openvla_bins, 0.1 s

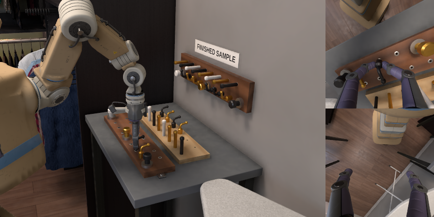R -365 105 593, -1 93 36, 59 -29 75, 126, tips 0 -74 146, 0 74 147. L -89 118 1120, -1 94 33, -3 -33 94, 10, tips 0 11 145, 0 -15 146. Base. Camera 1423, 1 -93 -36

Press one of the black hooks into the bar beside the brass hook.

128 128 128 128 128 128 255 128 128 128 128 128 128 128 128 128 128 128 128 1 128 128 128 128 128 128 128 128 128
